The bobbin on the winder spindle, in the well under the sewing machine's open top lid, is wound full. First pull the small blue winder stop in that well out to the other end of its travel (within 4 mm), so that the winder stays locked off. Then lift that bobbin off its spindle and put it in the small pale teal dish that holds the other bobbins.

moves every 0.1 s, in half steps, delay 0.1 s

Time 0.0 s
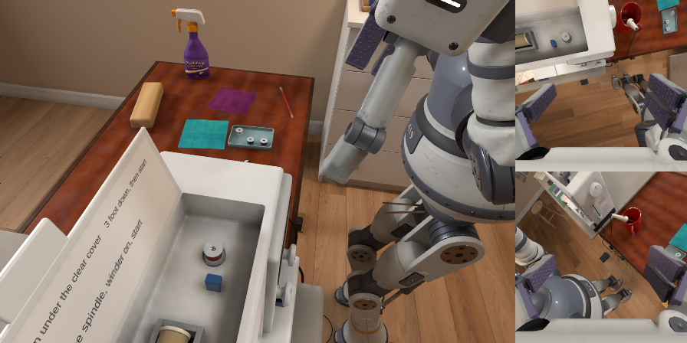C545 R542539421468567434442541570120e588542505 L519540309481596519536488593120e558512352

hold
L495504496
L479518484496494501500e495500495
L454540465489488503500e492502492
L427560447484482506500e487502486
L409574440481478509500e484504483
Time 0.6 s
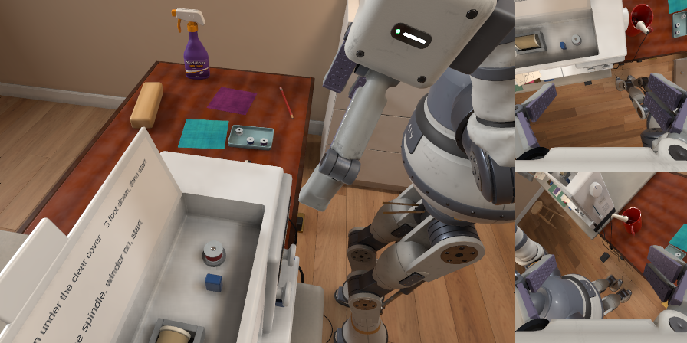C545 R542539421468567433442541570120e588542505 L511547303478597512530494595120e556513350

L402576442480476513500e486504484
L411568455481480516500e487506488
L432548469484484514500e492502492
L461526483491490510500e499500498
L483510493e502498501
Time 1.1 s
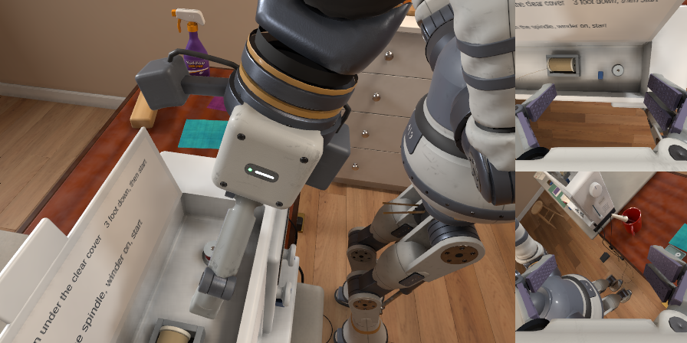C545 R542539421468567433442541570120e588542505 L492561293470595497515508599120e553514347

hold
hold
L500500500498500501500
L500500500498500501460
L500504500500500500460
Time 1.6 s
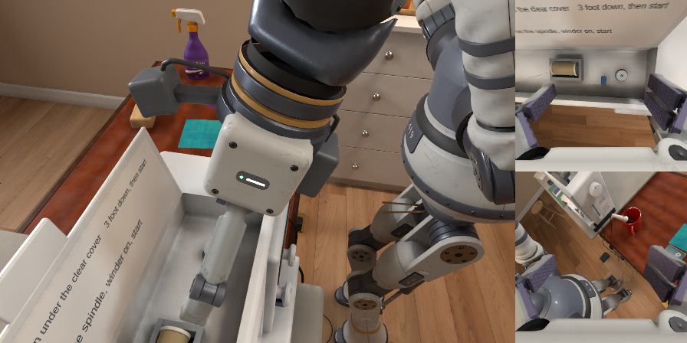C545 R542539421468567433442541570120e588542505 L491562292468595495514510598120e553514347

L502512501500500500460e494506507
L500520500e489510511
L500522500500500500460e484512512
L500518500500500500460
L500520500500500500460
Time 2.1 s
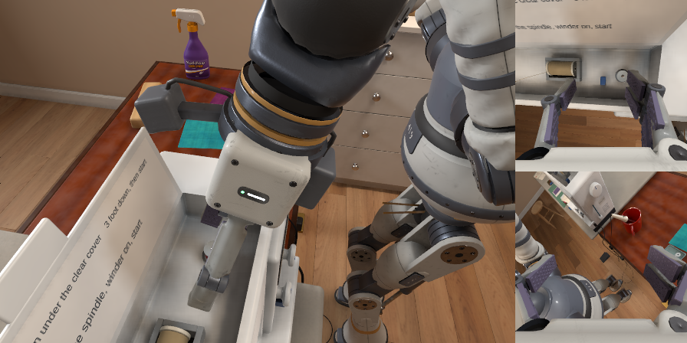C545 R542539421468567433442541570120e588542505 L491566292468595495514510599070e551515349

L500520500500500500460
L500520500500500500480
L500518500
L500520500
L498520499
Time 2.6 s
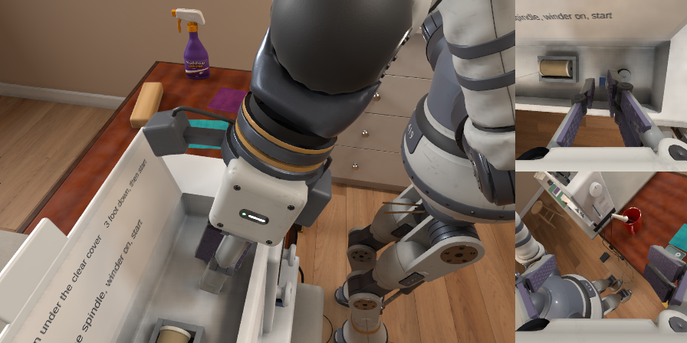C545 R542539421468567433442541570120e588542505 L491571292468595495514510598019e550516349

L496520499
L498516499
L498510499498500501500
L500506500
L499502502500500500500
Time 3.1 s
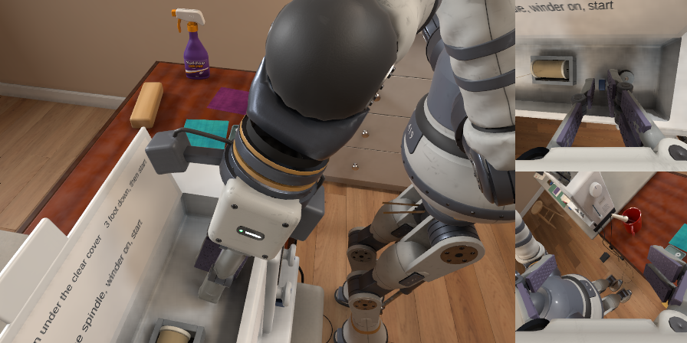C545 R542539421468567434442541570120e588542505 L491575292467594494514511598019e549517350

hold
L500500500500500500489
hold
L500502500
hold
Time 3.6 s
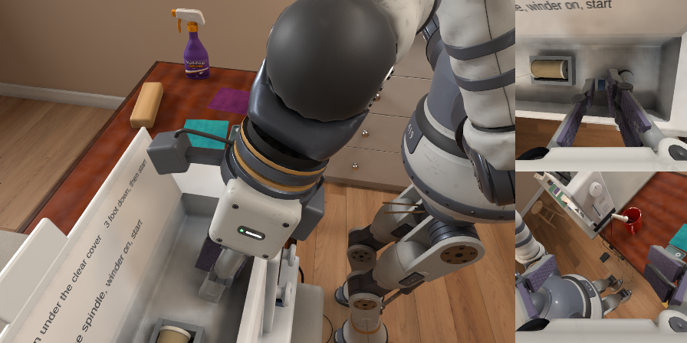C545 R542539421468567433442541570120e588542505 L491575292467594494514511598019e549517350

hold
hold
hold
hold
L490498499500500500497
L481498503
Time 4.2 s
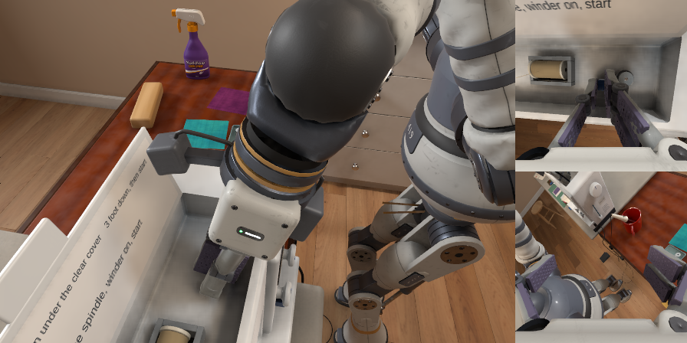C545 R542539421468567433442541570120e588542505 L491575292467594495514511598010e549517350

L472498503
L472498503
L476498504
L479498502
L483498502
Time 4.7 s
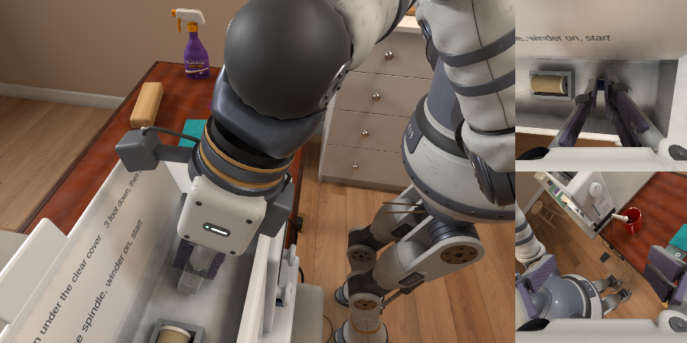C545 R542539421468567434442541570120e588542505 L485575293468595495514510598010e546518349

L487498501
hold
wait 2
L500500500500500500500
hold
hold
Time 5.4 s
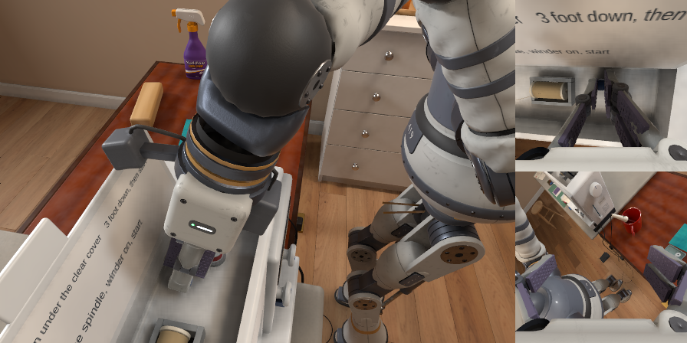C545 R542539421468567433442541570120e588542505 L483575294468595495515510598010e545519348

hold
L500500500500500500507
hold
hold
hold
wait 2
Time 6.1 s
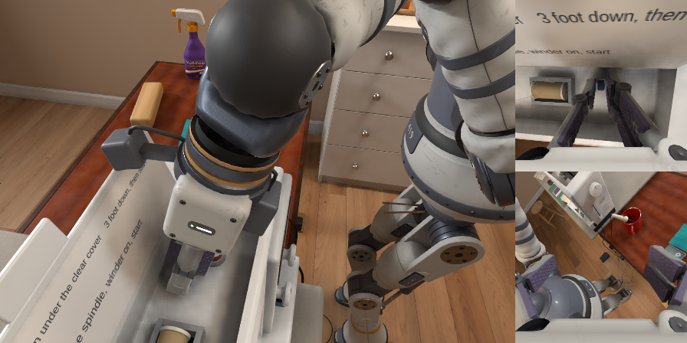C545 R542539421468567433442541570120e588542505 L483575294468595496515510598017e545519348

hold
L502488501
L506474500499498502510
L511468505502492501500
L515474512504484499500
L516486523509476496500
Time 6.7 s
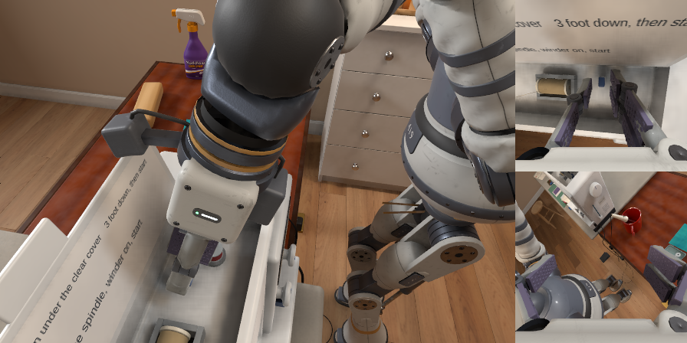C545 R542539421468567433442541570120e588542505 L484570294468595495511509599027e547518349

L519496528511470497500
L518504526511470497500
L516508523509474496500
L510516515507484498500
L505522505502494499500
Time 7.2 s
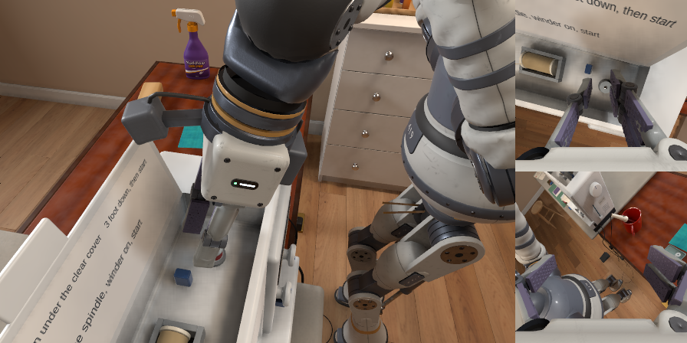C545 R542539421468567434442541570120e588542505 L489570301471596496488501599027e548519355

L502524501
L500522500
L499514502
L500506500
hold
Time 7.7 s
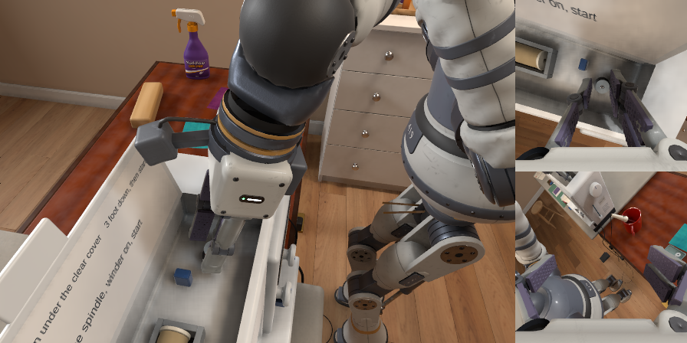C545 R542539421468567434442541570120e588542505 L489575301471596496486500599027e548520356

hold
hold
L499500502500500500494
L499500504500500500488
hold
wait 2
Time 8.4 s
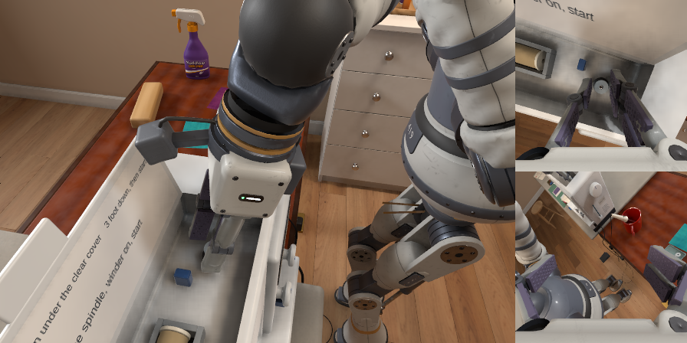C545 R542539421468567433442541570120e588542505 L489575301471596496487500599020e548520357

hold
hold
L500498500500500500493
L500486500500500500504
L500472500
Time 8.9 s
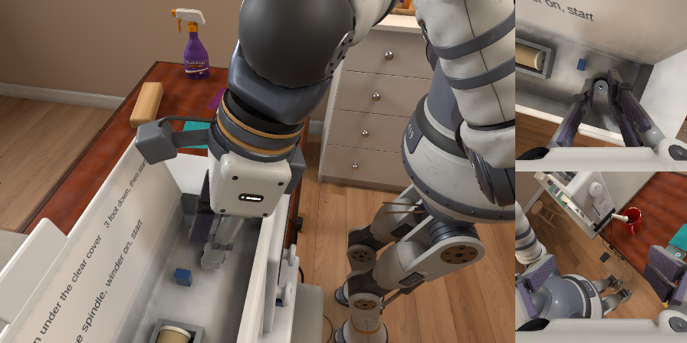C545 R542539421468567433442541570120e588542505 L489575301472596496487500599019e548520357

L502456501502504501500
L505448505504508499500
L506446522506518500500
L505450543511528499500
L498460568512536501500
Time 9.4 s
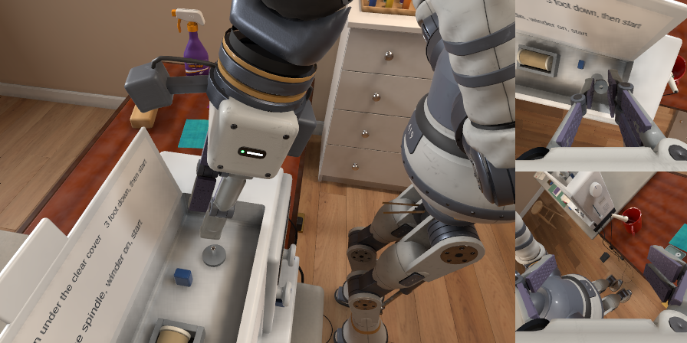C545 R542539421468567433442541570120e588542505 L490562306472596503498497600019e552516353

L489472584512538501500e512496508
L479480592510536503500
L468484589508536502500
L457484582503538505500
L449486579498538506500
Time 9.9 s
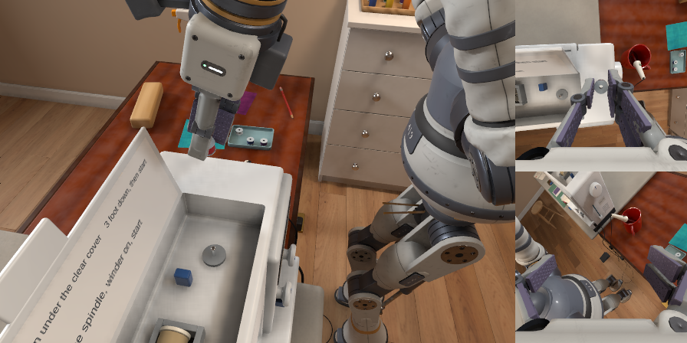C545 R542539421468567433442541570120e588542505 L485556325473595516526491596019e554516355

L442486584496538505500
L437486586496540505500
L436488582496538507500
L440488575498536508500
L453490560498528506500
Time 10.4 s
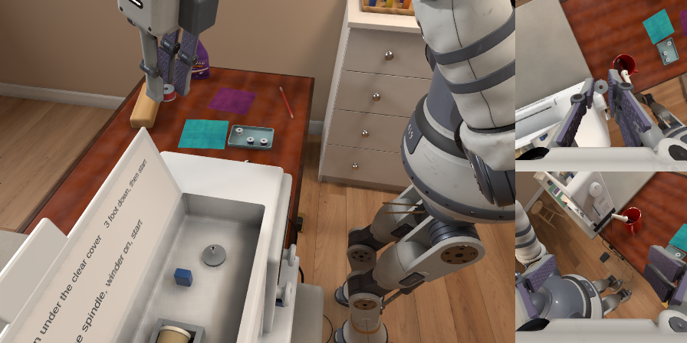C545 R542539421468567434442541570120e588542505 L471553345476595520557497582019e546520354

L468494543501520504500
L484498521
L494500507
hold
hold
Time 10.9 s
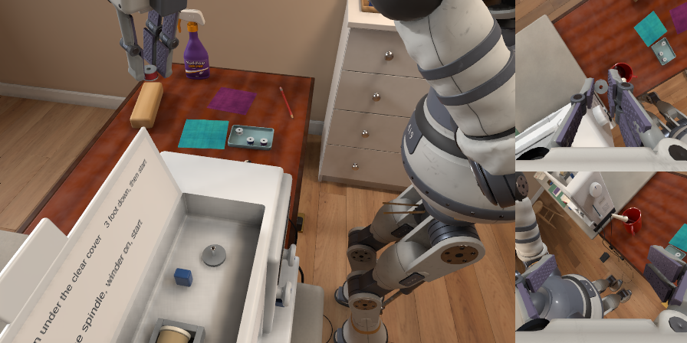C545 R542539421468567434442541570120e588542505 L465551353477594523566498575019e539525350

hold
L499504502
L496514507
L494530515500502500500
L492546523500504500500e509498519
L494562531500504500500e513494522
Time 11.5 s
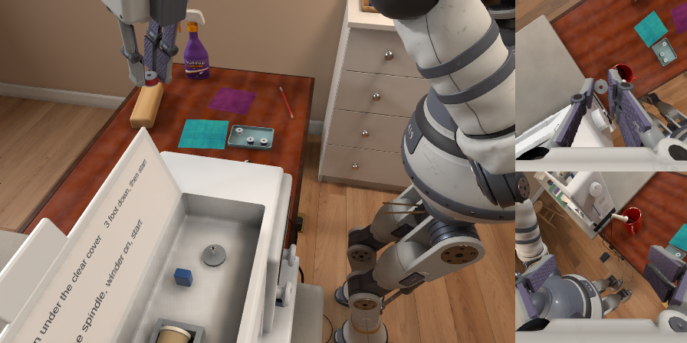C545 R542539421468567434442541570120e588542505 L464557355477594524567498574019e540525353

L495576540501506498500e514494516
L496590551499508498500e511496513
L500594560499512498500e511496507
L506600568501514498500e505498504
L514606576501518498500e497502497
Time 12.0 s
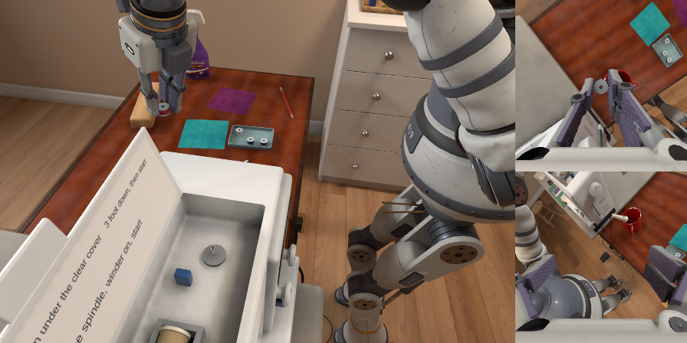C545 R542539421468567434442541570120e588542505 L463580369481595525573497568019e542524356

L520608586501522498500e487506486
L529606599501526498500e480512482
L538602610501530498500e467524485
L546592620502532499500e464532488
L554582629503534497500e459544499
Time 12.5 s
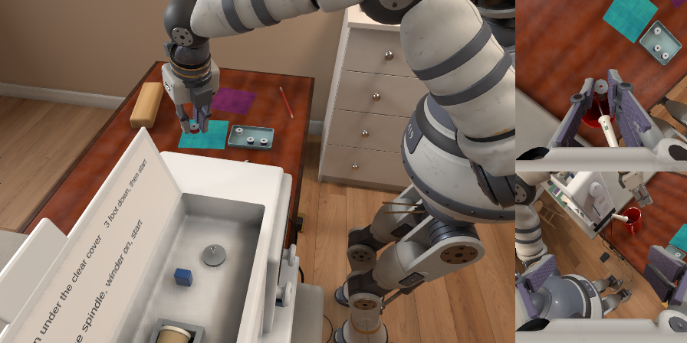C545 R542539421468567434442541570120e588542505 L471607394489596528587495549019e536529354

Re496504501 L559570634503534497500e461554514
L561552633501534496500e466560526
L560528628502530499500e476556535
L560522616503526497500e482558545
L551508601502522499500e492548543
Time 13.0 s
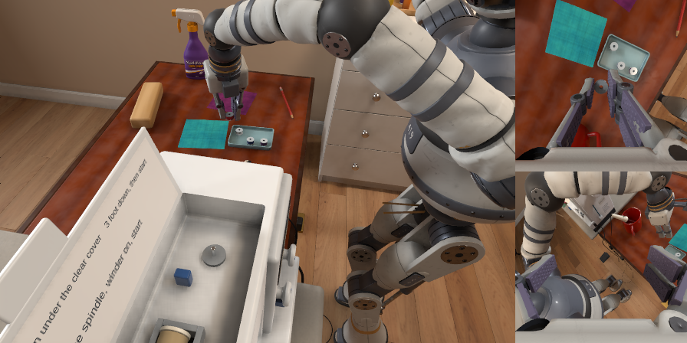C545 R542539421468567434442541570120e587542505 L486619427500596529597493524019e529543362

L544500582501518498500e498544539
L532496556502510499500e500528529
L518494534502506499500e504516518
L508500515
L503502505
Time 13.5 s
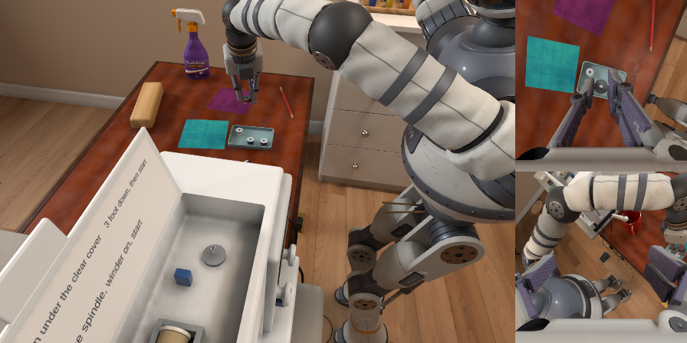C545 R542539421468567434442541570120e587542505 L494618440504596529599491514019e529550369

hold
hold
hold
L502516499
L507534498
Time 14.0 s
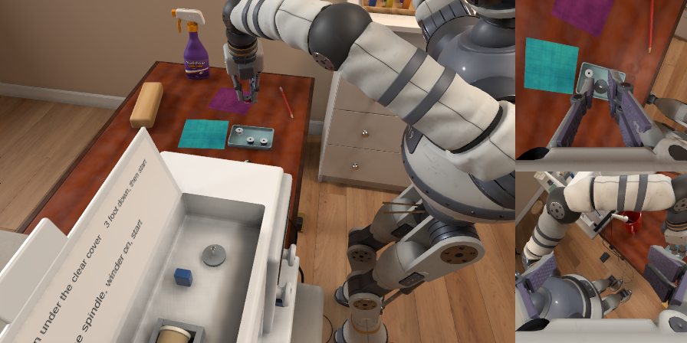C545 R542539421468567433442541570120e587543505 L494618440504595530599491514019e529550369

L513556497
L516572496
L518580495
L518576496
L511562497e493524502
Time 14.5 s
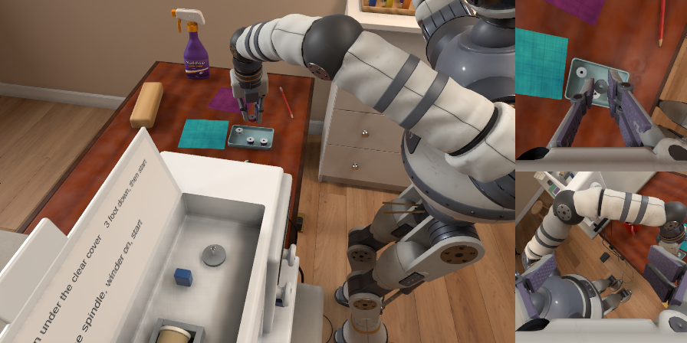C545 R542539421468567434442541570120e587543505 L497635439504595529599491514019e528554369

L507548498e493524502
L502536499e496520501
L500526500e497516503
L500522500e497514503
L500512500e498508501
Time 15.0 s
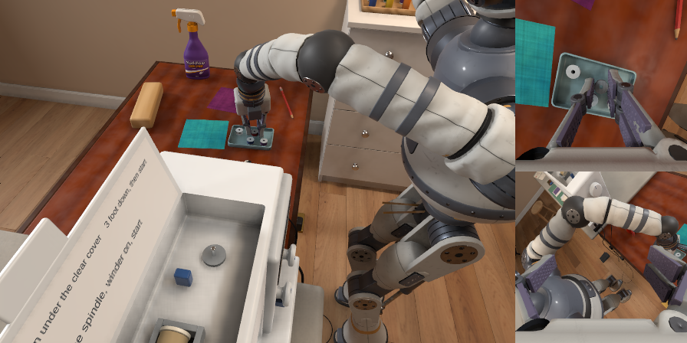C545 R542539421468567434442541570120e587542505 L499646439504595529599491514019e526560370

L500504500
hold
hold
hold
L500500500
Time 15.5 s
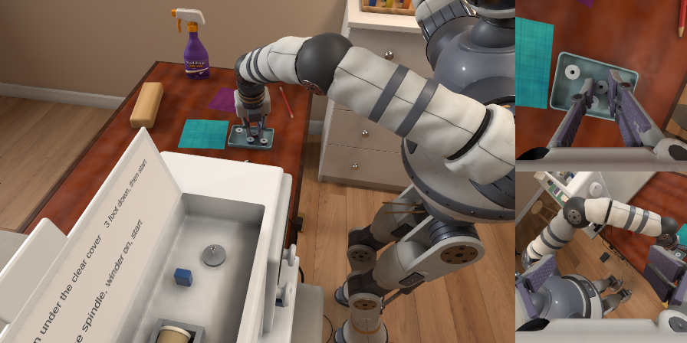C545 R542539421468567433442541570120e587543505 L499647439504595529599491514019e526561370

L500500500500500500510
L500500500500500500507
hold
hold
L500492500
L500478500
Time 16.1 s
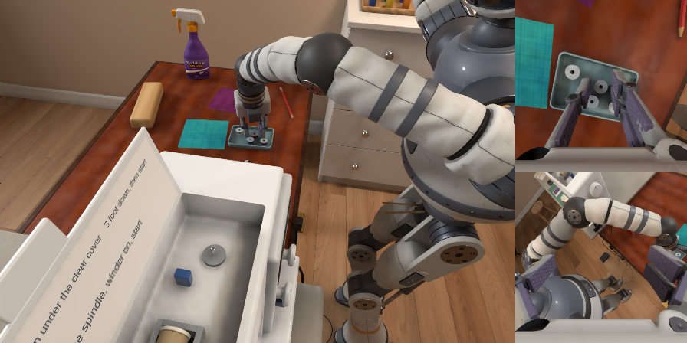C545 R542539421468567433442541570120e587543505 L499647439504595529599491514029e526561370

L499460496500500500534
L498444491
L498436483
L498430479
L498436479
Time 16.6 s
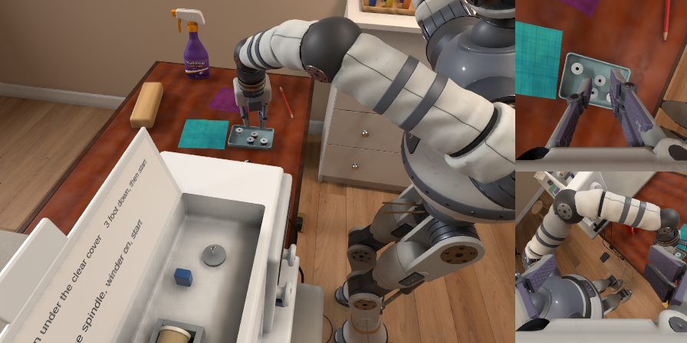C545 R542539421468567433442541570120e587543505 L498634437504595530599492514027e527550366

L498452483498500499500
L499472489
hold
hold
hold
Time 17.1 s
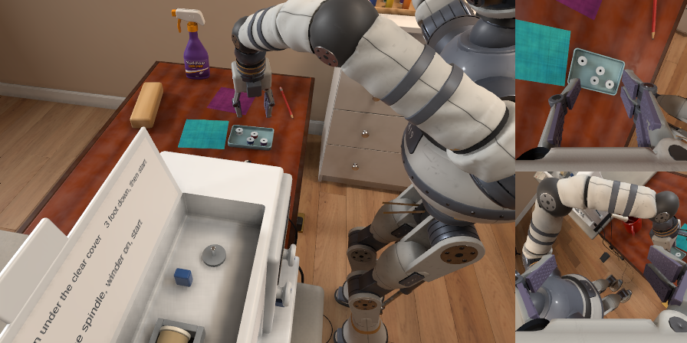C545 R542539421468567433442541570120e587543505 L498625434504596529599492514060e528546363

L500500500
hold
hold
hold
hold
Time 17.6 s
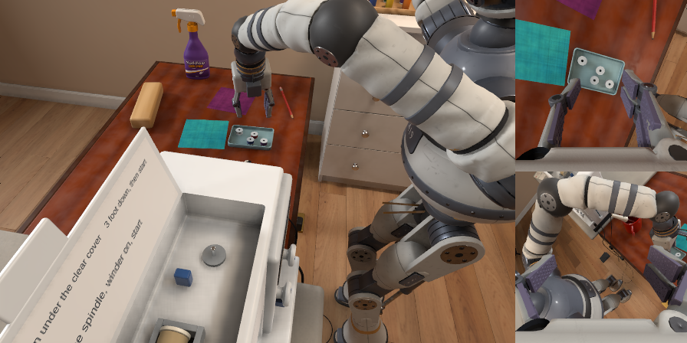C545 R542539421468567433442541570120e587543505 L498626434504596529599492514060e528546363

hold
hold
hold
hold
hold
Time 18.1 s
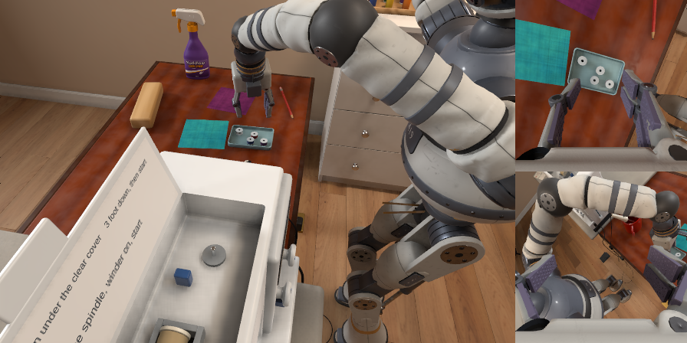C545 R542539421468567433442541570120e587543505 L498626434504596529599492514060e528546363

done
